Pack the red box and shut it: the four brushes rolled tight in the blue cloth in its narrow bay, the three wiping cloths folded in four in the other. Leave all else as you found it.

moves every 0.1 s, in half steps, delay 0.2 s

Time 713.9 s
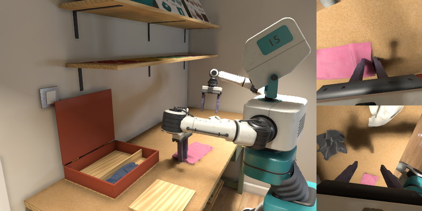C515 R587611627488597479586500450089e664566618 L532650531504600504438506421034e514570456

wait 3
R499500502
L500508500501500498496
L501506503
L504506505
L506506506502500497496
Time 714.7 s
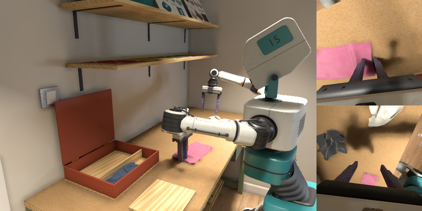C515 R587611628487597479586500450089e664566618 L532650531503600504438506421034e514570456

L506506509
L504506505504500498496
L505506508505500496500
L506506506505500496496
L507506507505500496500
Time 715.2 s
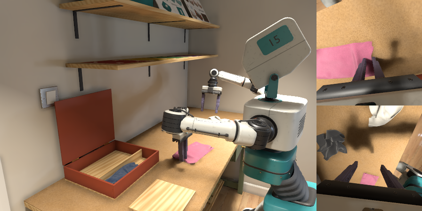C515 R587610628488597479586500450089e664566618 L533650532504600506439507421024e513570456

L509504508505502496496
L508504510
L507504507502500497496
L507504507
L504506505501500498496
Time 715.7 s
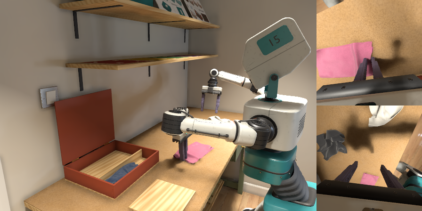C515 R587610628488597479586500450089e664566618 L533650533506599508439510422017e513571455

hold
L502506501500500500497
hold
L501506498498500499497
hold
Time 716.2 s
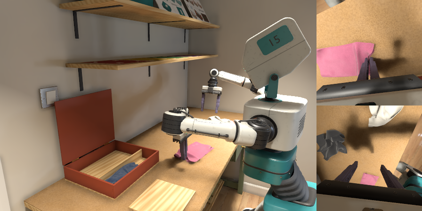C515 R587610628487597479586500450089e664566618 L534650534507599509439511422006e513571455

hold
L501508498
hold
L501508498500500500505
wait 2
L501506498
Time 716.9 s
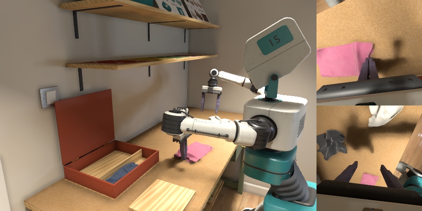C515 R587610628487597479586500450089e664566618 L534650534507599509439512422002e513571455

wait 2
L500496500
L501492498
L501482498498502499500
L501474498
L502468501
L502470501
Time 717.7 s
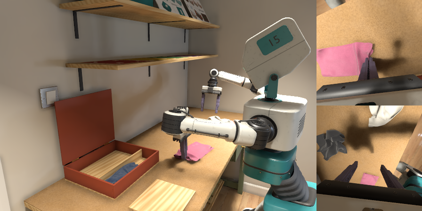C515 R587611628488597479586500450089e664566618 L534648534507599509439511422002e513570455

L504470505
L506470509
L506472509
L506472509
L508472510
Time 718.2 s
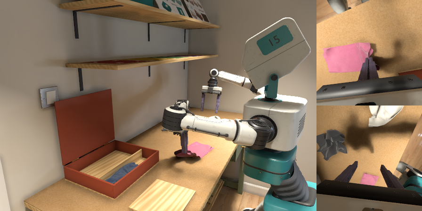C515 R587611628488597479586500450089e664566618 L535640535507599508438511422002e514567456

L510474511
L512476515
L513478517497502501500e508480524
L513480517496502502500
L514482519498500503500
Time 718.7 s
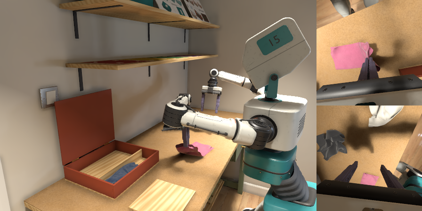C515 R587611628488597479586500450089e664566618 L538632538508599508439511422002e515564459

L514482519498500503500
L514482519
L516482520497500501500
L516486520496500502500
L515490521
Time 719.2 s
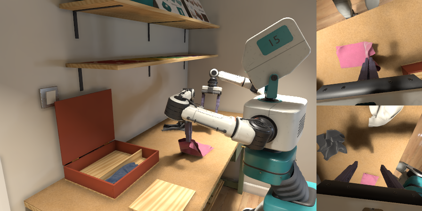C515 R587611628488597479586500450089e664566618 L541627543505600506438508422002e518559467

L517492522498500503500
L517492522498500503500
L518492523496500502500
L518494523496500502500
L517494522498500503500
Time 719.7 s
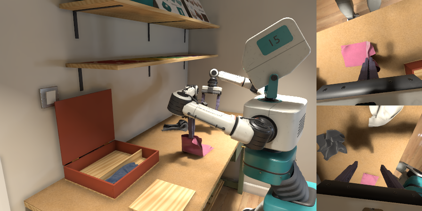C515 R587611628488597479586500450089e664566618 L546624548503600503438504422002e521557475

L514494519498500503500
L509496513
L506500506
L502500501500500500500
hold
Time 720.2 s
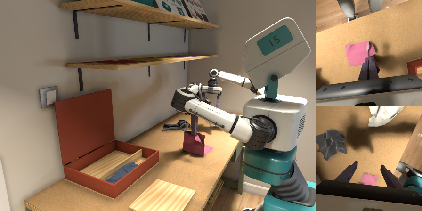C515 R587611628488597479586500450089e664566618 L550622554500600500438500422002e525556483

hold
hold
L506502509497500501500
L513506517
L522510528498500503500e522494536
L527510536497500505500
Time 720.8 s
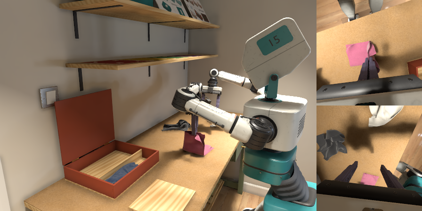C515 R587610628488597479586500450089e664566618 L551623555500600499438499422002e526556484

L529510540497500505500
L529514537498498503500
L525520535498498503500
L525526532498500503500
L523532531
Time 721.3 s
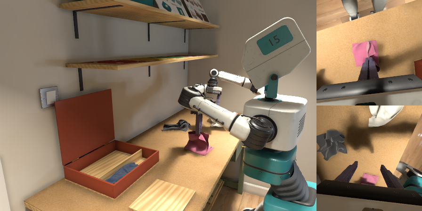C515 R587611628488597479586500450089e664566618 L559626565497600495439494421002e534556496

L523534531499500502500
L522536528498500503500
L520538525
L516542520499500502500e523518524
L512544515497500501500
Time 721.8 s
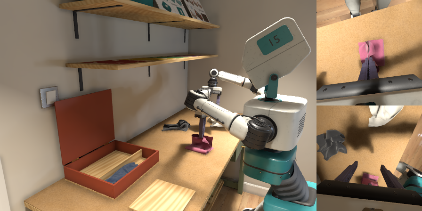C515 R587611628488597479586500450089e664566618 L565635573494600493439491422002e542561507

L507536511
L505526508
L502514504
L502504501
hold
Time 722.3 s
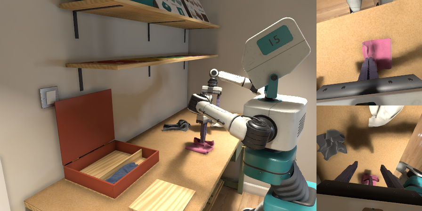C515 R587611628488597479586500450089e664566618 L567645576494599491439489422002e546567512

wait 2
L498502499
L497504498503500499500
L497506498504500498500
L497504498505500496500
hold
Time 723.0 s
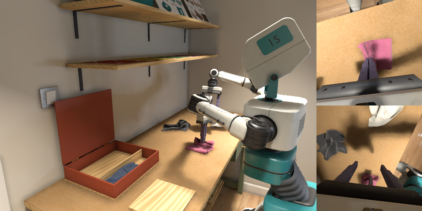C515 R587611628488597479586500450089e664566618 L567645576494600492439490422002e546567511

hold
hold
hold
L500502500
hold
L500500500500502500512
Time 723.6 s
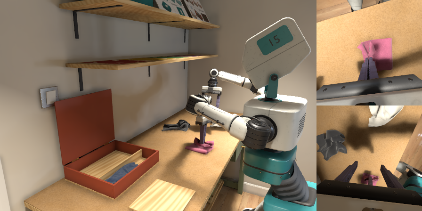C515 R587611628488597479586500450089e664566618 L567646576496600494439493421002e544567510

hold
hold
hold
hold
hold
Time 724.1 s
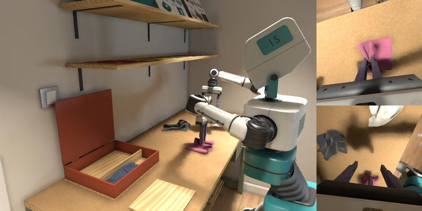C515 R587611628488597479586500450089e664566618 L567646576496600494438493422014e544568510

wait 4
L504500505503498499500
L508500510504498498500
L514500516506500494500
L518500521510500492500
L517494522511500490500
L516486520511500490503
L510482511509500494500
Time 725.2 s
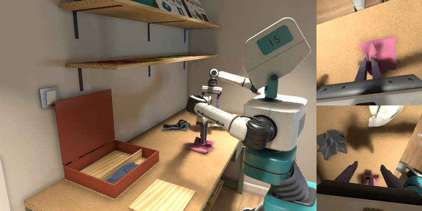C515 R587611628488597479586500450089e664566618 L570646579499600499438499421014e543568510

L503478502504500498506
L497476498
L496476495500500500504e496480491
L495476492
L494476494500500500503
